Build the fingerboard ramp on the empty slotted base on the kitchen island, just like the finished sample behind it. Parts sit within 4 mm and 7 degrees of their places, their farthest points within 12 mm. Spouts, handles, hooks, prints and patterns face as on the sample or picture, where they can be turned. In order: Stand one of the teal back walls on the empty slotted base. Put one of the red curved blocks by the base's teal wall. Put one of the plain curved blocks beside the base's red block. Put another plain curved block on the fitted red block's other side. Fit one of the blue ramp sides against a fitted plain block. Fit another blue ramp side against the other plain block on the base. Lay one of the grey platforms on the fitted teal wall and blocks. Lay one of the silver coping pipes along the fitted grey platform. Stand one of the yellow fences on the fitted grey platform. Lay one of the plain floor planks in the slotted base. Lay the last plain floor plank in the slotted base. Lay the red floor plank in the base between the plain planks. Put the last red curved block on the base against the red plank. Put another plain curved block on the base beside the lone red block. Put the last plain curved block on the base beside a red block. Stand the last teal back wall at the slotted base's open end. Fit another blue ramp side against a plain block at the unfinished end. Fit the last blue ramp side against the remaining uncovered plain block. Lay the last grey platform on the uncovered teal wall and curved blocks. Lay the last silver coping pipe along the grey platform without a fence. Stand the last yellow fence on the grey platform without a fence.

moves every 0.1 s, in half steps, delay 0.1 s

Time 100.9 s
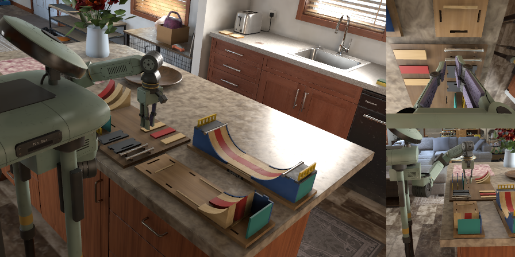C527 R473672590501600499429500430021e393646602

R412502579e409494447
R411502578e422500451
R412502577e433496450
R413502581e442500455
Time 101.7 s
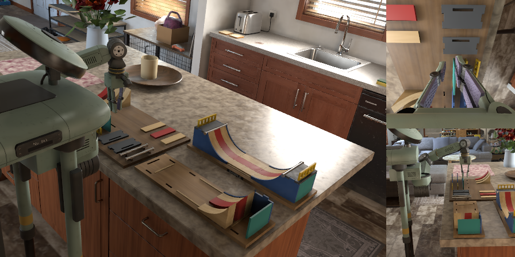C527 R439672620501600499429500430021e364646584

R414502578e482492476
R414500578e488498487
R415502580
R415502580
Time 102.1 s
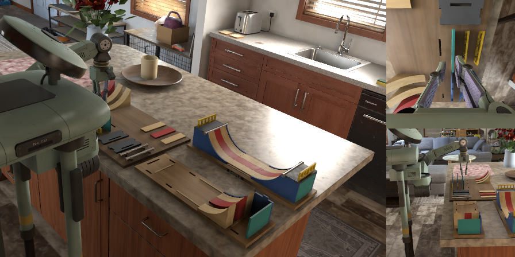C527 R418673638501600499429500430021e359646580

R420502574
R425502570
R443502554
R466502535
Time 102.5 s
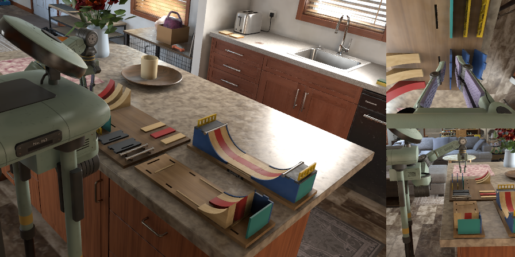C527 R402673653501600499429500430021e360649582

R486500518
hold
hold
hold
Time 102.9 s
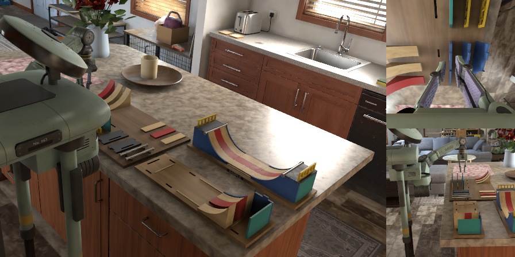C527 R399673656500600499429500430021e361649583

R502514499e496494491
R502530499e491488482
R500554500e484502482
R500566500e480526493
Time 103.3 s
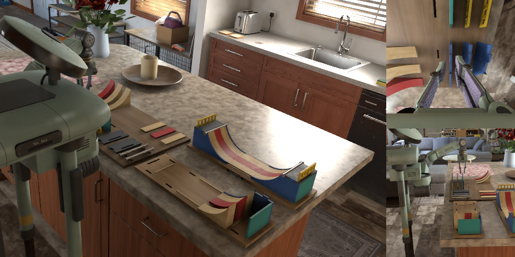C527 R399677656500600500429500430021e360648582

R498562501e481528494
R500544500e488522497
R500522500
hold
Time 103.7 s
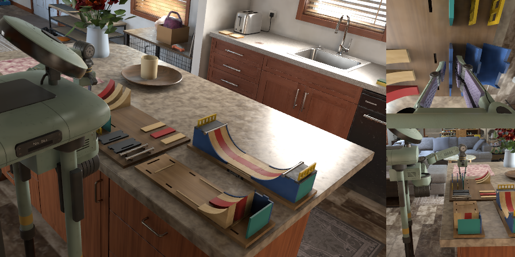C527 R399689656500600499429500430021e357652580

R500500500
R500498500500500500479
hold
R500500500
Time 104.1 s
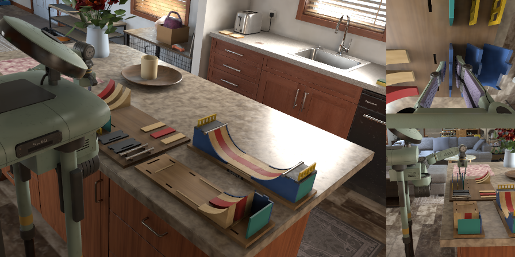C527 R399689656500600500429500430017e356653580

hold
hold
hold
hold
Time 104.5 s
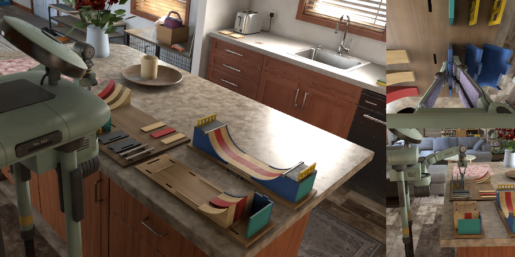C527 R399689656500600500429500430005e356653580

hold
hold
hold
R500484500
R502468499
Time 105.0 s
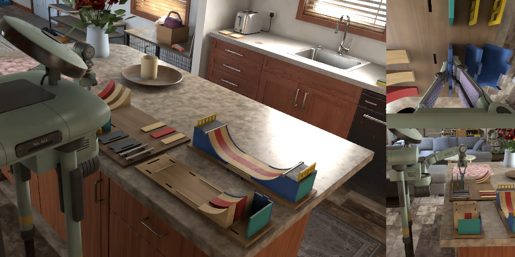C527 R399689656500600500429500430005e356653580

R506446498
R515438497
R541450492
R568472485501500502500
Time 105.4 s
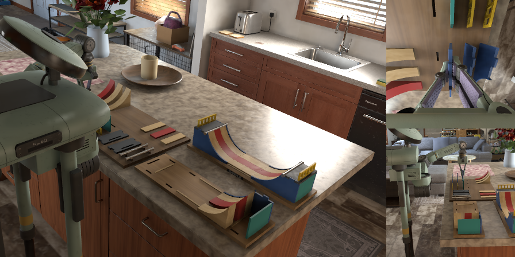C527 R400680655500600500429500430005e359649581

R593488479e526496525
R607492476
R612494477
R614494476
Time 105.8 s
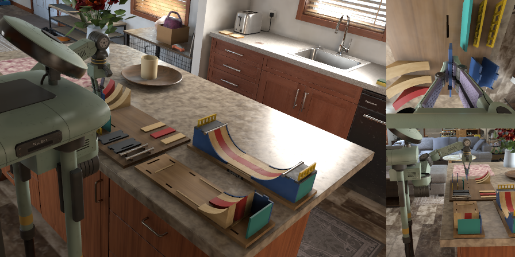C527 R418675652499600500429500430005e365646586

R614494473
R612494470
R610494464e551496532
R608494458
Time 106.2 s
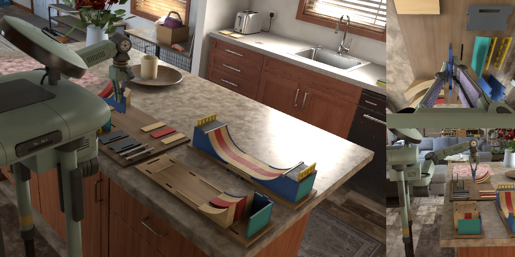C527 R441674646499600500429499430005e376643592

R607494449
R598492441
R591492431
R586492425
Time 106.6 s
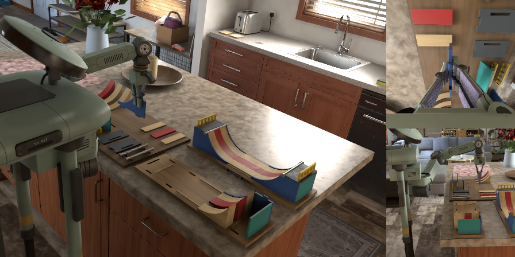C527 R463673636499600500429500430005e387641597

R580492416
R571492411e541500515
R563492404e538502514
R558494400499500498500
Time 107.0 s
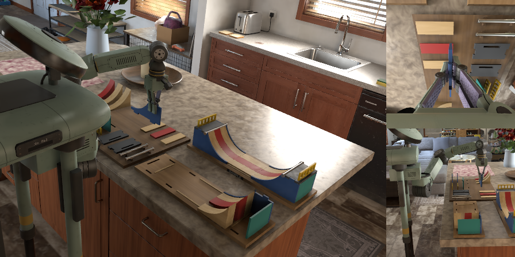C527 R478671621499600501429500430005e396637599

R552492398e542492506
R550490392e548500512
R548492393e554498510
R546492394e563502511
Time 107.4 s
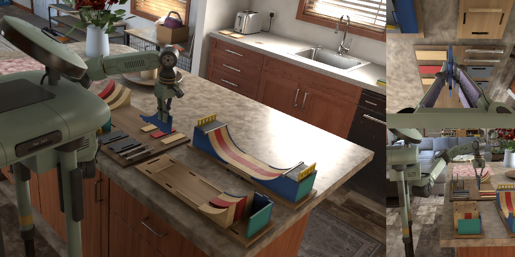C527 R491669597500600501429501430005e405636601

R547492391e570500508
R546494394e580504508
R546492394e580492498
R546492394e587494493
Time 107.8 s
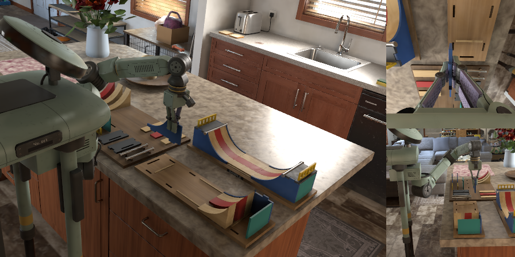C527 R499668578500600501429500430005e420636602

R546492394e589494487
R546494394e599500482
R548492396e598498475
R548492393e605502468
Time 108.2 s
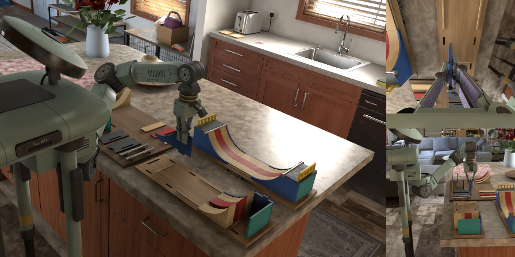C527 R510666553500600501429500430005e439634599

R547492391e604502459
R546492394e602506453
R546492394e600504444
R548494393e588494433
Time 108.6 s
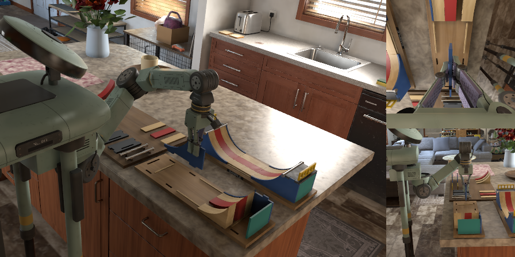C527 R518665533499600501429500430005e461635591

R546492394500500497500e583498427
R545492395e582506423
R548494396e575502416
R549494395e561494408
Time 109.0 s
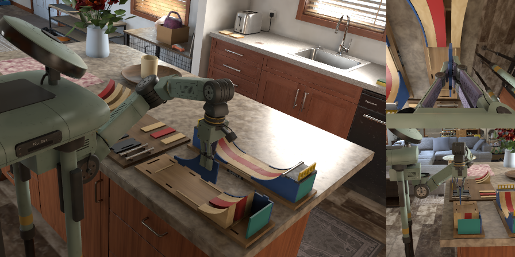C527 R529663508500600501429501430005e479635575

R546492394
R545492395
R546492400
R541498410
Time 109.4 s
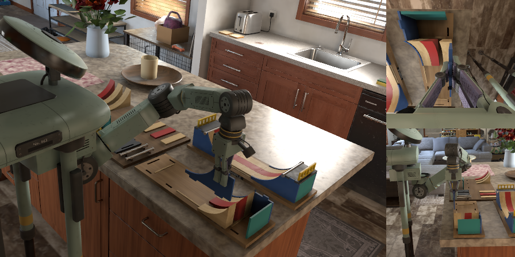C527 R539662486499600501429500430005e491633555

R530518436
R518542464
R511570487
R506586498
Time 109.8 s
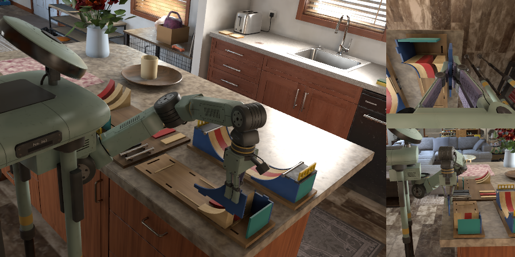C527 R545665472500600501429501430005e496635541

R502572503
R500546503
R498524501
R500508500
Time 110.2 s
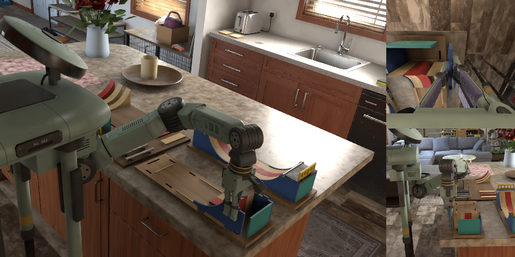C527 R545679472500600501429501430005e499640546

hold
hold
R504508505
R508516511
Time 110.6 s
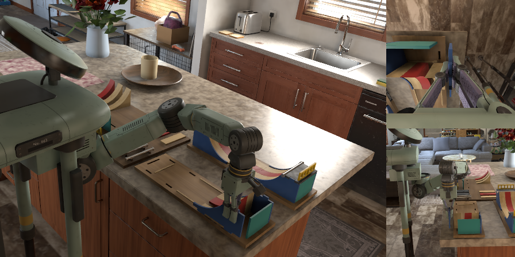C527 R545681472500600501429501430005e499641546

R515524517
R519522519499500498500
R520516520
R519506519
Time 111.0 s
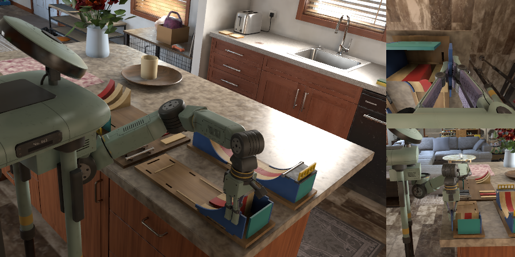C527 R548685474501600501429501430005e499643548

R519500519
R516500515
R510500510
hold
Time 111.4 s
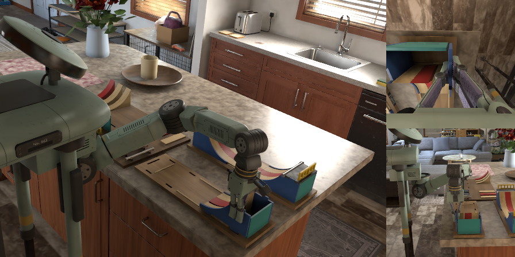C527 R552686478501600500429501430005e499644550

hold
R500506500
R500510500
R501514502
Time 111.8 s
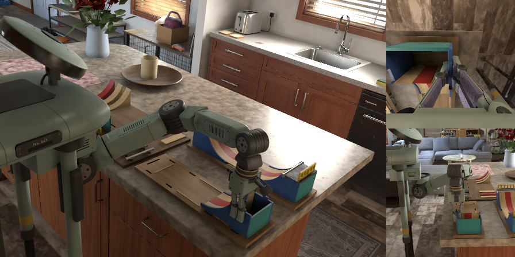C527 R552686478501600500429501430005e499644550

R501512502
R501510502
hold
hold
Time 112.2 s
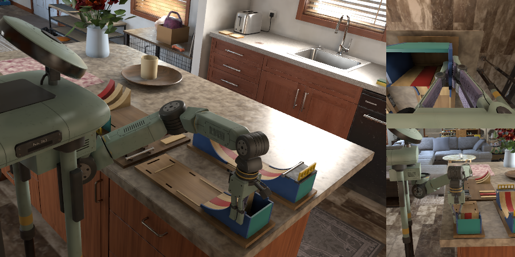C527 R552688478500600501429501430005e500645550

hold
R501512502
R501520502
R500526503498502497500
R500530503
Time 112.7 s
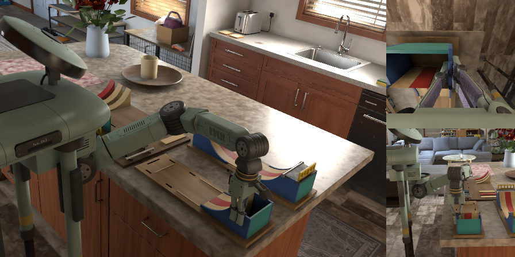C527 R552689478501600501429501430005e500645550

R501530502
hold
R501522502
R501516502
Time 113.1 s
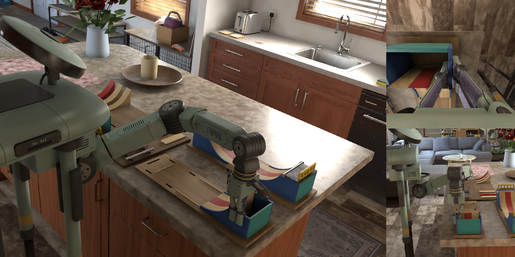C527 R552689478503600499429501430005e499646552

R501510502
R501504502501500502511
hold
hold
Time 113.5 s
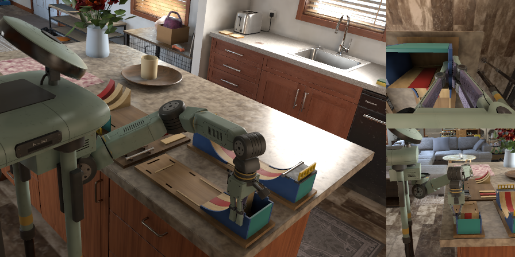C527 R552689479503600499429501430006e499646552

hold
hold
hold
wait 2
R500486500
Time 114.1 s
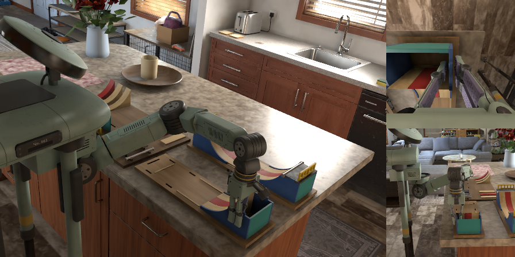C527 R552690479502600499429501430017e499646552

R500468500
R500442500
R498426501
R492430506500504500500
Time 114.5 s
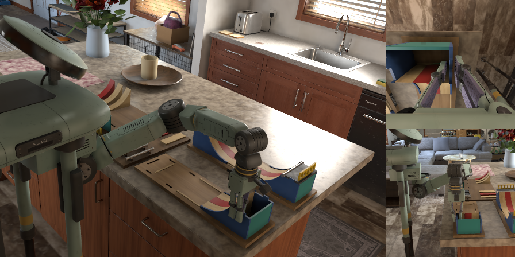C527 R552683479502600499429501430017e499643550

R481452519501508502540
R465480540501516502540
R449500559500522500540
R437512573500528500540
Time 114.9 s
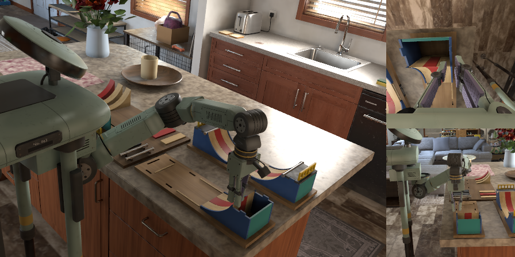C527 R548673483502600500425501434020e495639552

R430514581501532502540
R428516585501534502533
R427516586501534502500
R425516587500534503500
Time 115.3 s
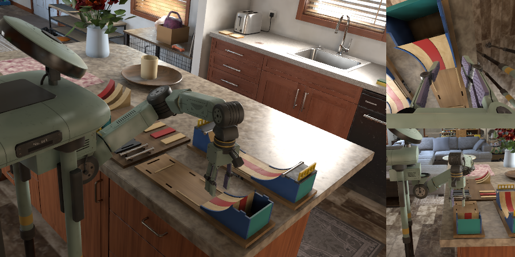C527 R535675498502600499412502452053e487641571

R424514586501532504500e447540583
R424516586502532503500e439540579
R427516583501532502500e420520574
R427516586501534502500e408514570
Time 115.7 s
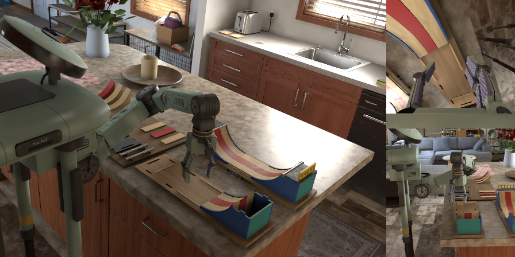C527 R520678516502600499404502473068e475648589

R427514586501534502500e397506563
R427514583501534504500e389504554
R425514584501534504500e381506547
R427514583501532502500e374504538
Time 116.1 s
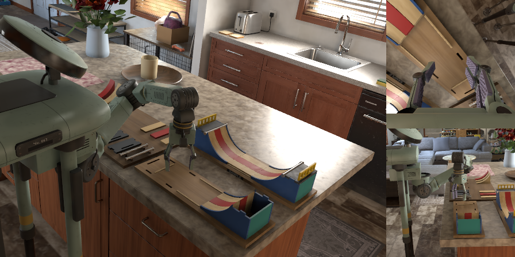C527 R504681534502600499400502498068e453650603

R425514584501532502500e362502529
R427514583501532502500e363506519
R427514583501532502500e362508507
R425514584501534502500e358504492
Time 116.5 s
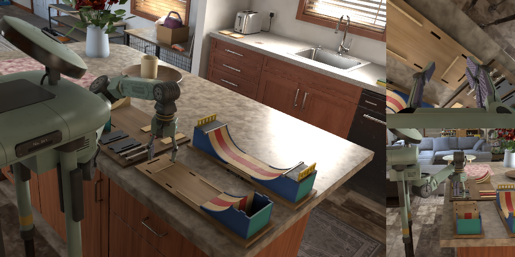C527 R489684551501600499402501521068e426652610

R425514584501534502500e356498476
R427514586501532502500e362498464
R428514585501532502500e371498456
R427514586501534502500e377498447
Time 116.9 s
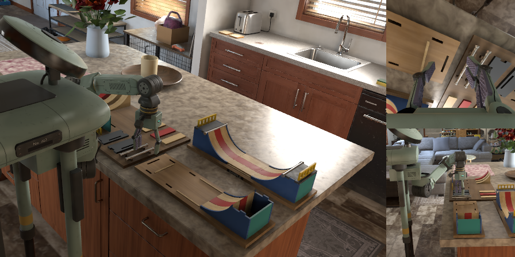C527 R474687569501600499410501543068e396653606

R427514583501534502500e388494438
R431512578501530502500e410498442
R439512572501528502500e425498446
R453508554503522500500e451504464
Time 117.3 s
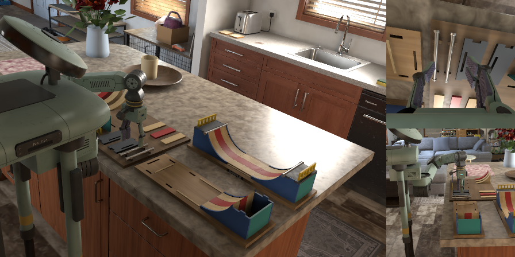C527 R459690586500600499422501562068e373653595

R470504534503514500500e475510483
R486502518501508502500e490510497
hold
hold
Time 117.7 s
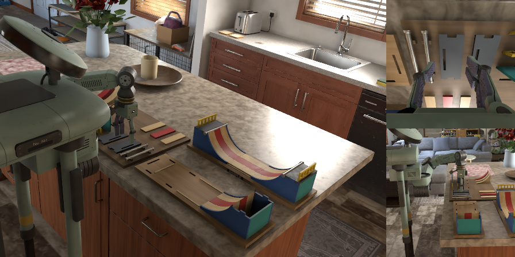C527 R452691594500600500429500571068e365655590

hold
R500514500
R500528500
R500538500
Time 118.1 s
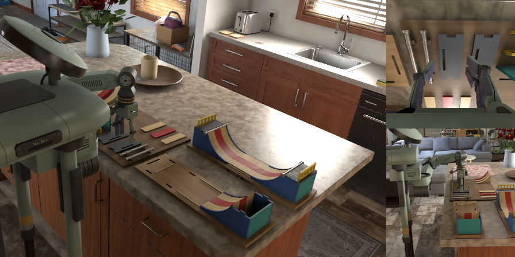C527 R452692594500600500430500571068e366655590

R500534500
R500522500
R500508500
hold
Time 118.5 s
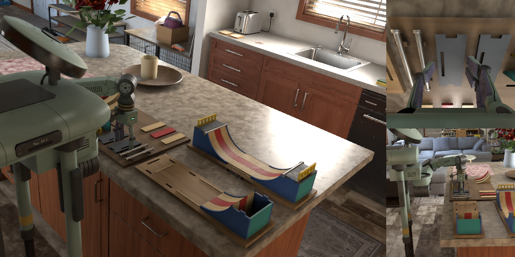C527 R452698594500600500430500571068e365659591

R500500500500500500460
R500500500500500500460
R500500500500500500460
R500500500500500500460
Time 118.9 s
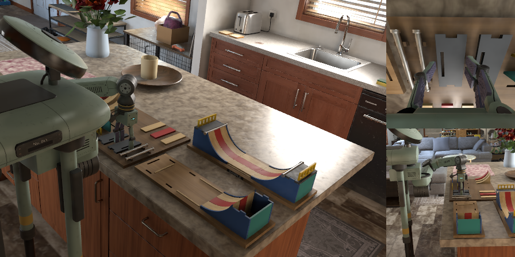C527 R452698594500600500430500571064e365659591

R500500500500500500460
R500500500500500500490
R500500500500500500490
R500500500500500500490
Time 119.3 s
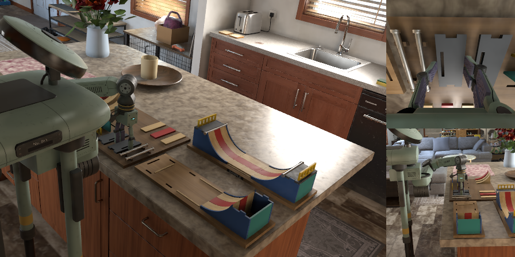C527 R452698594500600500430500571058e365659591

hold
hold
R502484499
R505468496
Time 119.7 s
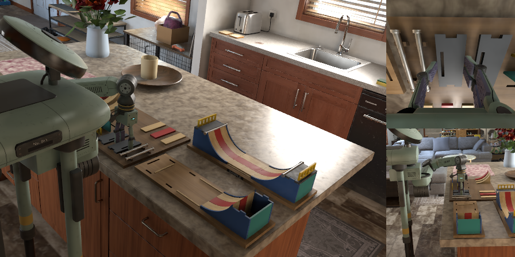C527 R452698594500600500430500571058e365659591

R517452485e514462499
R530448470
R552456449502500499500
R570472434
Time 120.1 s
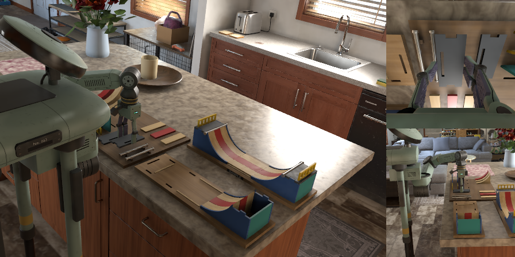C527 R457689590500600500430500571058e368652591

R582484425
R583488424e593466536
R582486423e610486546
R584486421500500497500e622494545
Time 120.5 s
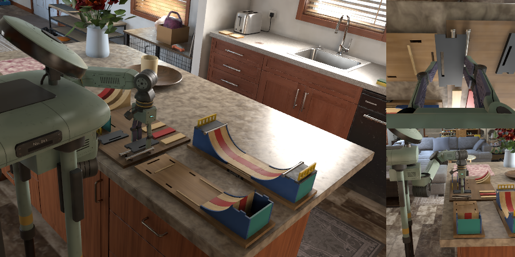C527 R473685575500600501430499571058e385642597

R584486421e629496537
R582488423e632500527
R584486421e638498516
R585486423e641504506
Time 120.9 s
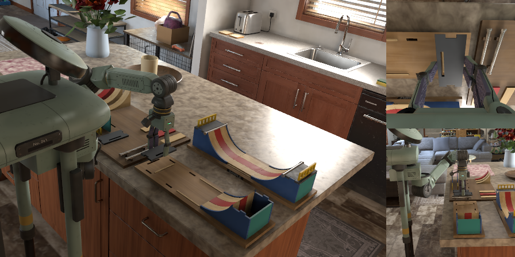C527 R490682558500600501430499571058e411640604

R585486423500500497500e632498490
R580488424e627502481
R582486423e618492468
R583486424500500497500e616498459
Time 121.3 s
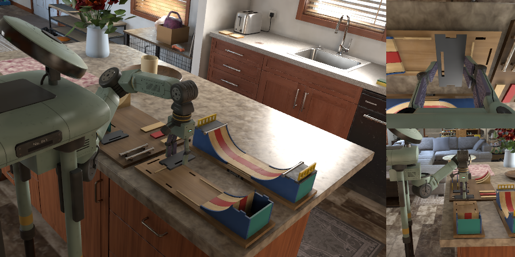C527 R507679542501600502430499571058e440640602

R585486423e613502452
R582486423e603498444
R583486424e590490437
R583486424499500496500e595508433
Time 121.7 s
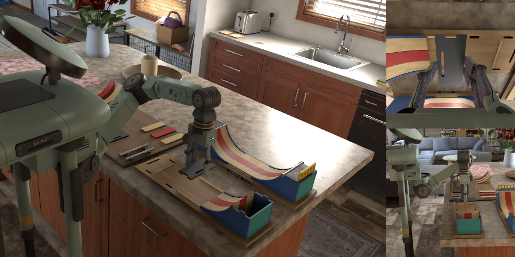C527 R524676526501600502430499571058e464639592

R583486424e591512428
R583488424500500497500
R583486427
R585484423
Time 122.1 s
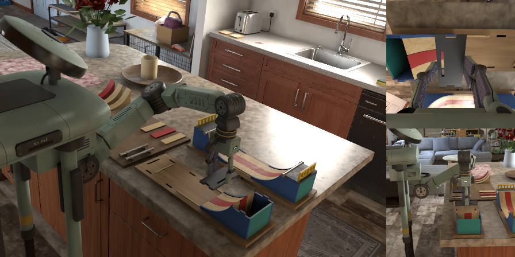C527 R541673510501600502429499571058e482639576

R584486426
R583488427
R578494433501500494500
R566502442
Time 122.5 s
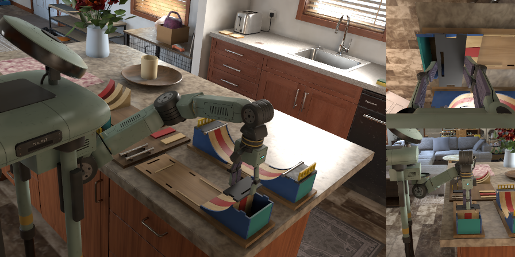C527 R556671496501600503430499571058e495639555

R543514464
R524522485
R510518500
hold
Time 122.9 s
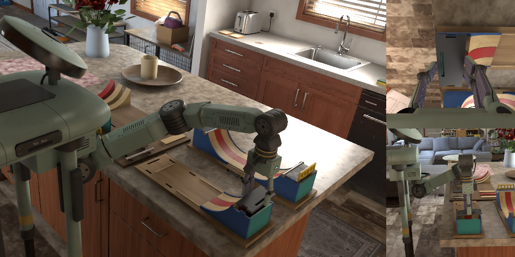C527 R565674487503600503429500571058e500641542

hold
hold
R500508503
R497514502
R497514500
